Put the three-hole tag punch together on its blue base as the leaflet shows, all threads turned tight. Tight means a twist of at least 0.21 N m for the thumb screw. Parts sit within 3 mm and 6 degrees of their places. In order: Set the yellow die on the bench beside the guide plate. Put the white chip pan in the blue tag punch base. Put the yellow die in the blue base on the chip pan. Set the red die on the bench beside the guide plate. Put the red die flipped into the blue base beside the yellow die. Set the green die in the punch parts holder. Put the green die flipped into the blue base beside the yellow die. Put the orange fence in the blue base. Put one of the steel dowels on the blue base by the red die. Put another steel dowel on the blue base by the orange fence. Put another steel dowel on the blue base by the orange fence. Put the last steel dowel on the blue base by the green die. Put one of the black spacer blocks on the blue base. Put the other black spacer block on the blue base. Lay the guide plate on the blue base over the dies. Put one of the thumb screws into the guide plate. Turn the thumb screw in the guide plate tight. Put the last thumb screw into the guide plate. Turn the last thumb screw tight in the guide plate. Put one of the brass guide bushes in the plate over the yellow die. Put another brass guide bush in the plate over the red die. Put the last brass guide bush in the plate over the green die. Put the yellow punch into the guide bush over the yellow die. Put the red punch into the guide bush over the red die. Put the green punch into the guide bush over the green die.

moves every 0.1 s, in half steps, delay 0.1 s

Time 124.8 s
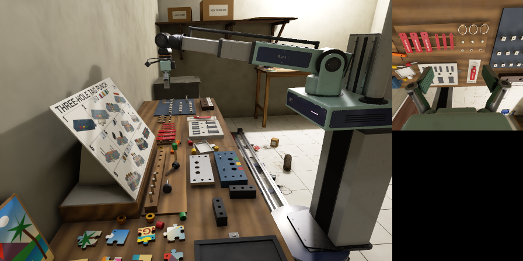C523 R462561546500600500495500600096e486507539

hold
R503490495
R508472484
R518458455
R535452419501500498500
R549456383
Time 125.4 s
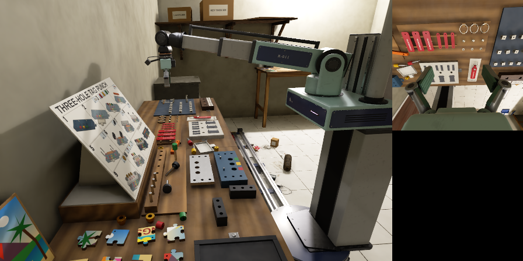C523 R464557544500600500495500600096e487505537

R558462361500500496500
R563472350
R565480347
R566484345499500497500
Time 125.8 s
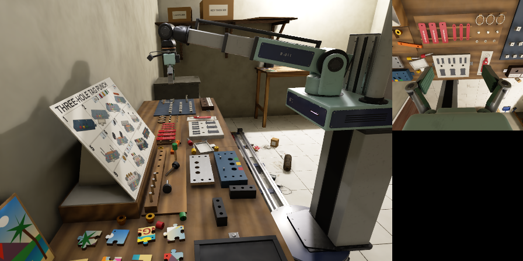C523 R472551525502600501495500600096e495499520

R566488345
R566490345500500496500
R566492345
R566494345498500495500
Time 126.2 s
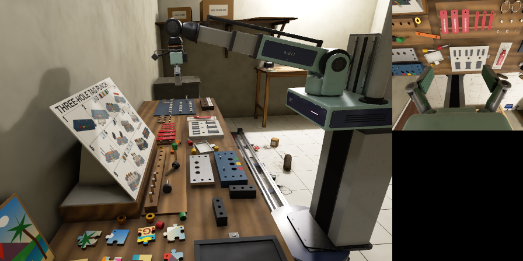C523 R482549500503600501495499600096e505498499

R566496345
R566498345
R567498343497500496500
R567500343
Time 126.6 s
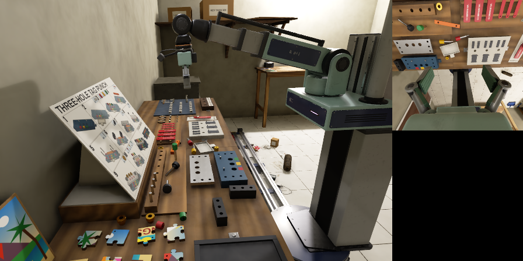C523 R492548476505600501495499600096e514497479

R564500344500500496500
R564502344
R564502344499500497500
R565506347497500496500
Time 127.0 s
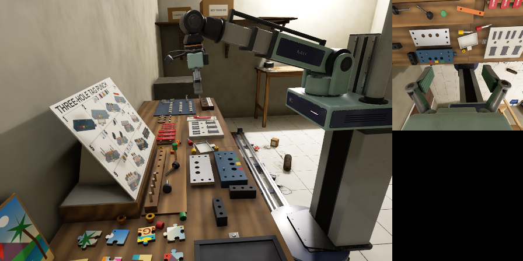C523 R503548452506600501495499600096e522498458

R565510351497500496500
R555514371
R542518400499500497500
R526516437
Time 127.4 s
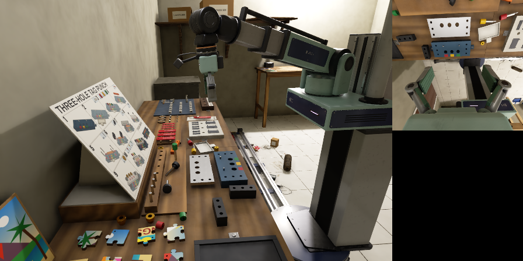C523 R513549428508600501495499600096e530499439

hold
R505504487
hold
R501500498
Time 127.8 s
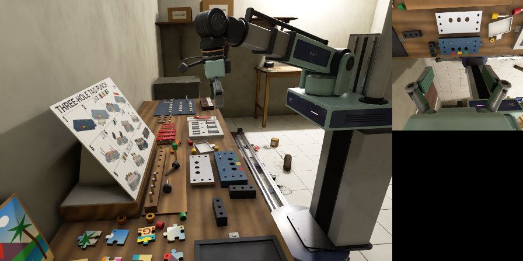C523 R516551420508600501495499600096e533500432

hold
hold
R501498512499502497500
R503494533499506497460
R507502566500510496460
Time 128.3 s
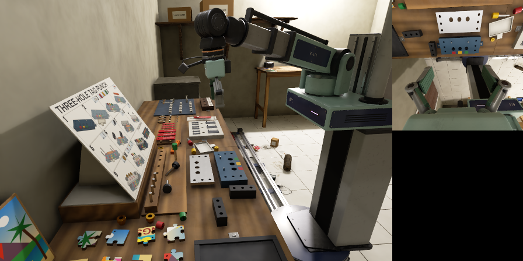C523 R517551421509600500496500600096e533500432

R511520602499516493460
R513548624500520491460
R515574633499524488460
R515596629499526488477
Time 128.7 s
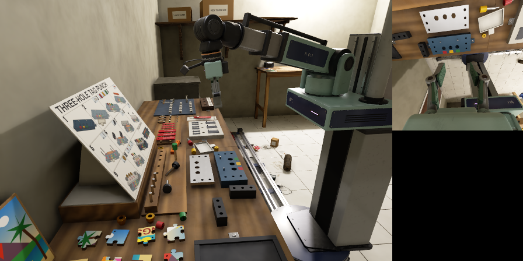C523 R518555436513599499504500600049e533503444

R513612619499526488500
R512626605501524489500
R510638590500524491500
R508646572500522491500
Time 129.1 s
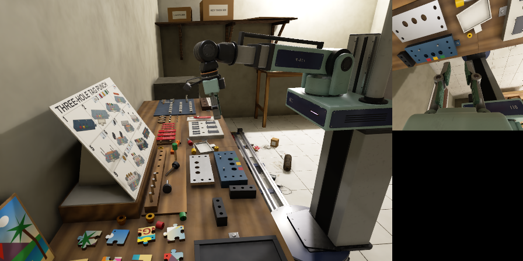C523 R520573455519598496518500598030e533517462

R506652555499520493500
R504636536499514493500
R503610520500510496500
R503574508
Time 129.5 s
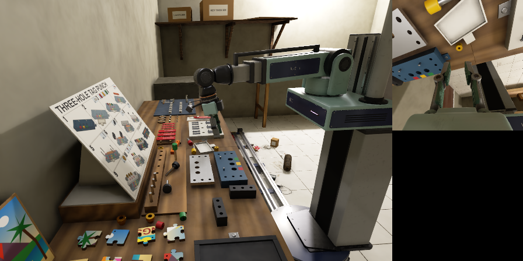C523 R521595463523597493528500596030e532536471

R501540503
hold
hold
hold
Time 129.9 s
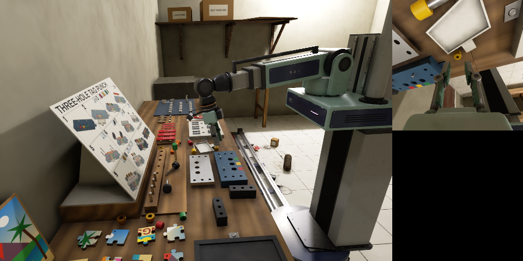C523 R521602464523597493530500595030e532544473

hold
R500506500
R500514500
R500522500
R500526500
R500526500
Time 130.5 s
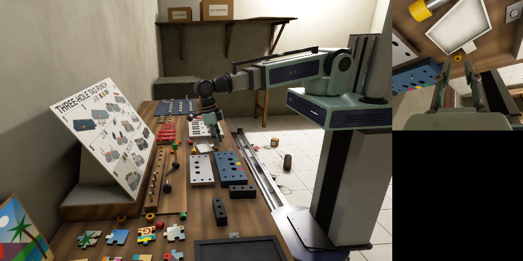C523 R521604464523597493530500596030e532546472

R500520500
R500514500
hold
hold
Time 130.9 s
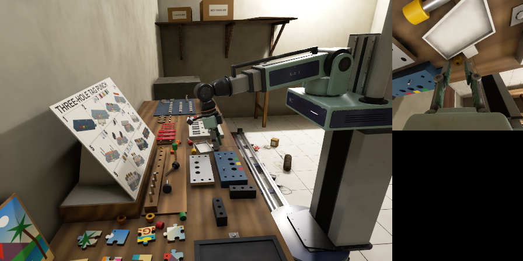C523 R521608464523597493530500596030e532548472

R500500500500500500480
hold
hold
hold
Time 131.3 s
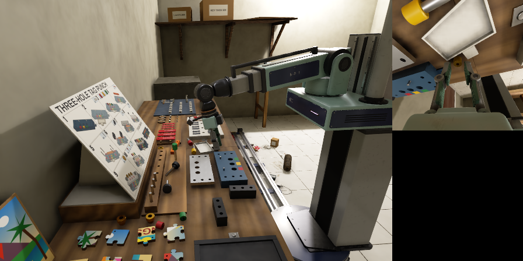C523 R521608464523597493530500596021e532549472

hold
hold
R500500500500500500493
hold
hold
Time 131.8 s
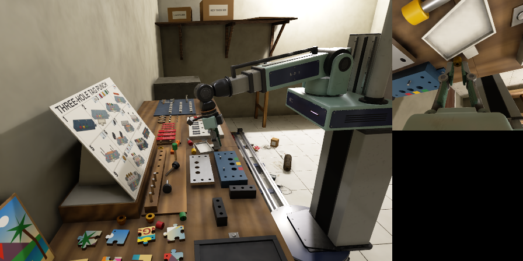C523 R521608464523597493530500596016e532549472

R499480497
R497458487
R490436454
R479424418
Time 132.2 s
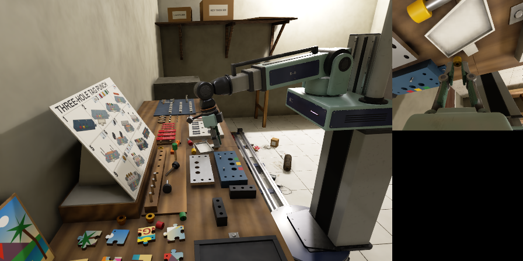C523 R521604463523597493530500595016e532547472

R471428382
R465438358
R462452346
R460464340
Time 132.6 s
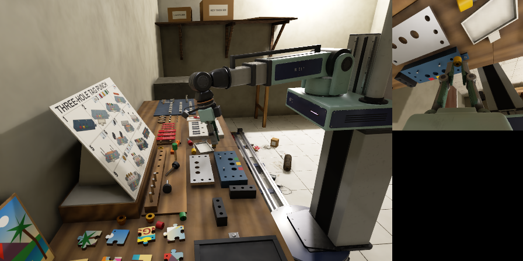C523 R516594445523597494530499596016e528538459

R460474338
R460486336
R460498336497500501500
R460510336
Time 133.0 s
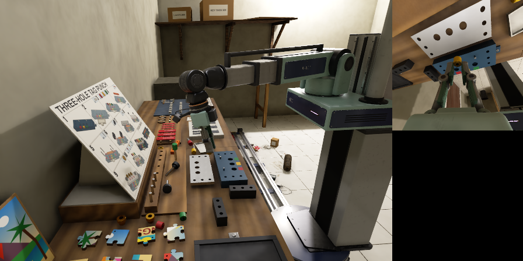C523 R510590420523597494529499596016e520534437

R460530340
R464552351
R473576383
R481590418
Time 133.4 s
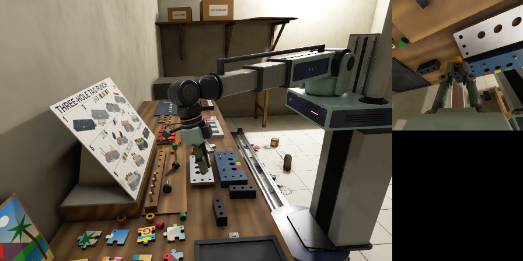C523 R504595395523597493529500596016e513537415

R490580454
R495562479
R497536492
R500518500500500500510
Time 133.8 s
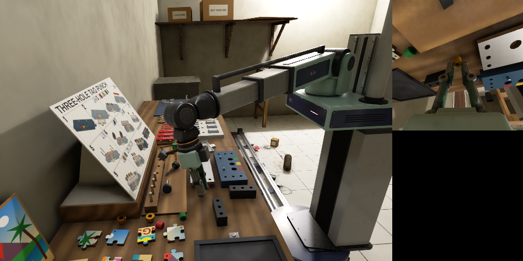C523 R502607387523597493529500596016e510548405

R500506500
hold
hold
hold
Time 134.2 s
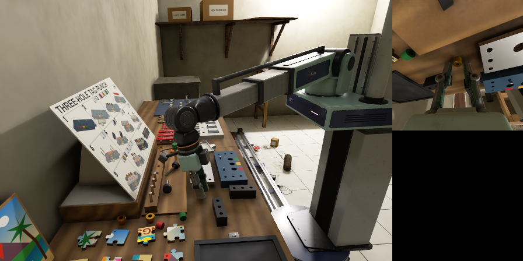C523 R502608387523597493529500596026e510550405

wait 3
R500462500
R500426500
R500394500
R500384500
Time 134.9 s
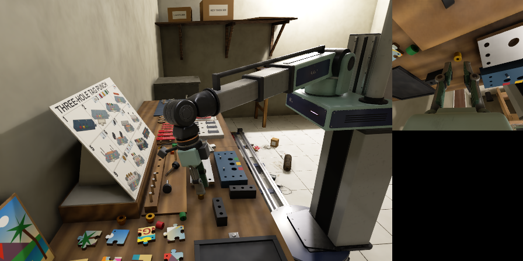C523 R502602387523597493529500596026e510546405

R500382500
R500382500
R502382501
R502388501
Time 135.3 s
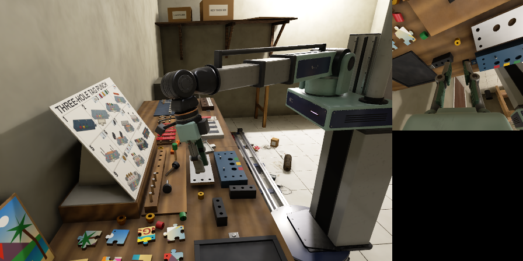C523 R502583387523597493530500596026e510530405

R500418500
hold
hold
R500496500
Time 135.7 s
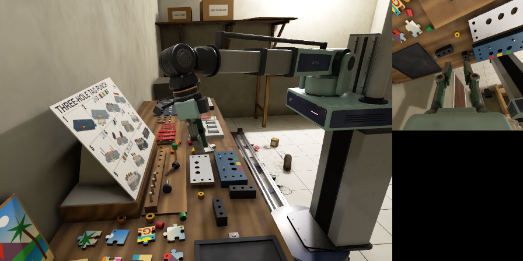C523 R502571387523597493529500596026e510518405

hold
hold
B500499500
B500491500
B500476500
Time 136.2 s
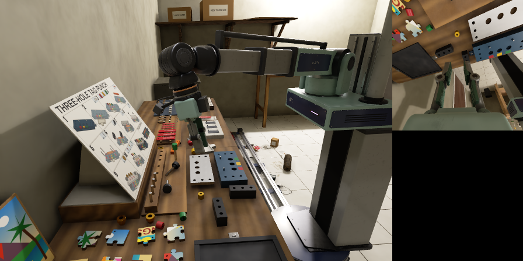C523 R502571387523597493529500596026e510517405

B500460500
B500449499
B500446499
B500451500
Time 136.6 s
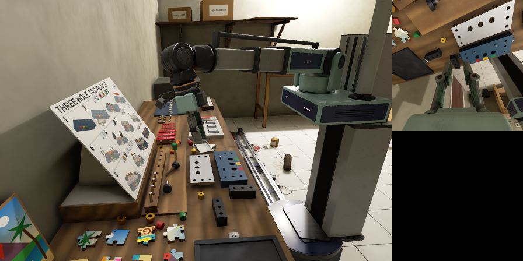C523 R501571404523597493530500596026e509517420

B500462500
B500478500
hold
hold
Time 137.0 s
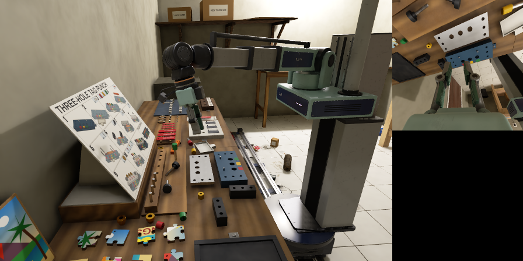C523 R501570419523597493530500595026e508517437

hold
hold
hold
hold
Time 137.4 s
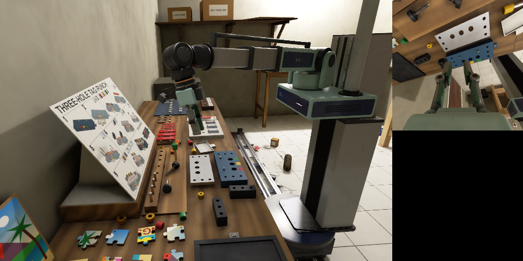C523 R501571418523597493530500596026e508517436

R505492516501496503500
R513484540502490505510
R526488581503480508500
R538500614503472511500
R543518639502466514500
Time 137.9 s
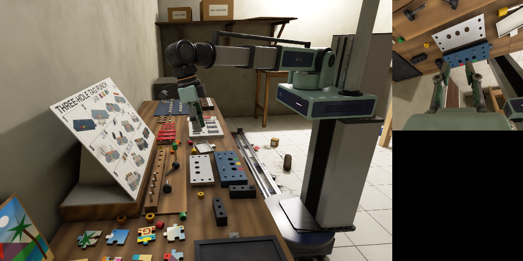C523 R502569423521598494525500597036e511516440

R548534648501462516500
R548550648503458517500
R547566645503458517500
R545582636503458517500
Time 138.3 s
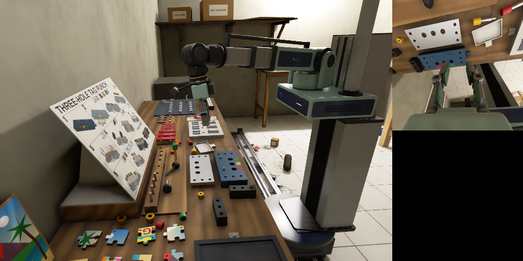C523 R509573445514599498506501600036e523519458

R540598624500460518500
R534616605499464515500
R526628581498468513500
R517618554499476511500
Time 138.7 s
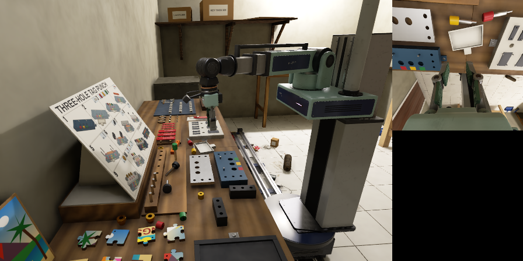C523 R516588465505600500484501599036e535531476

R510594530501484507500
R504558513500492504500
R501530503
hold
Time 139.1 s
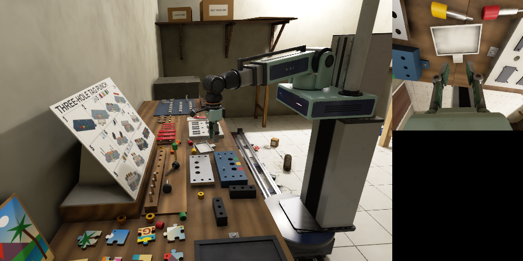C523 R518604472500600500473500596036e540544482

hold
hold
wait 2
R500506500
R499514502
